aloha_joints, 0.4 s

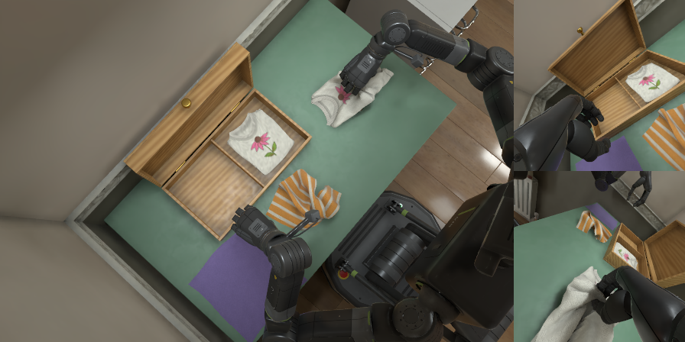R joints 68 45 -50 84 100 -86 -59, 518 -216 854, 0 1 -100, 0 100 1, 2, tips 17 42 122, 23 60 126, 4 57 125, -12 53 122, -27 54 109. L joints 56 45 -14 122 52 -113 35, 471 287 982, 1 0 -100, -100 0 -1, 33, tips 15 -23 124, 21 -70 125, 4 -71 125, -13 -70 121, -28 -73 109. Torso joints 210. Base. Camera 444 323 2115, 10 -12 -99, -75 -66 0
[0.985, 0.783, -0.248, 2.133, 0.902, -1.975, 0.608, 0.34, 0.015, -0.023, 0.124, 0.021, -0.070, 0.125, 0.004, -0.071, 0.125, -0.013, -0.070, 0.121, -0.028, -0.073, 0.109, 1.186, 0.787, -0.864, 1.458, 1.738, -1.504, -1.022, 0.02, 0.017, 0.042, 0.122, 0.023, 0.060, 0.126, 0.004, 0.057, 0.125, -0.012, 0.053, 0.122, -0.027, 0.054, 0.109, 0.210, 0.000, 0.000, 0.000]

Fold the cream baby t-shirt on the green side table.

[0.984, 0.783, -0.249, 2.133, 0.901, -1.975, 0.608, 0.34, 0.015, -0.023, 0.124, 0.021, -0.070, 0.125, 0.004, -0.071, 0.125, -0.013, -0.071, 0.121, -0.028, -0.073, 0.109, 1.211, 0.786, -0.859, 1.462, 1.741, -1.530, -1.002, 0.00, 0.020, 0.071, 0.107, 0.020, 0.039, 0.118, 0.004, 0.046, 0.120, -0.012, 0.052, 0.122, -0.027, 0.053, 0.109, 0.210, 0.000, 0.000, 0.000]
